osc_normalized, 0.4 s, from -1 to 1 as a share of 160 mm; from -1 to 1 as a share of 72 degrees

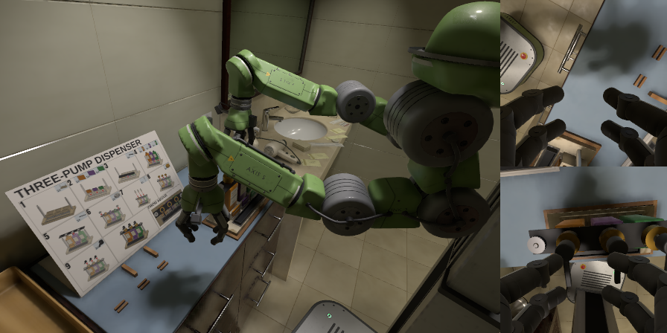R 524 186 267, 0 1 -100, 21 -98 -1, 41, tips 18 -26 146, 18 30 146, -18 26 147, -18 -26 147. L 391 417 181, 1 0 -100, 75 66 1, 36, tips 18 26 146, 18 -27 146, -18 -25 146, -18 26 146. Base. Camera 32 679 650, 56 -64 -52, -71 -69 8

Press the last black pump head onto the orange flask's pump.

[0.158, -0.571, 0.062, -0.001, 0.001, -0.128, 0.42, 0.000, 0.000, 0.000, 0.000, -0.023, 0.003, 0.000, 0.000, 0.000, 0.000, 0.006, -0.002, 0.000, -0.003, 0.001, 0.000, 0.000, 0.000, 0.43, 0.000, 0.000, 0.000, 0.000, 0.000, 0.000, 0.000, 0.000, 0.000, 0.000, 0.000, 0.000, 0.000, 0.000, 0.000]
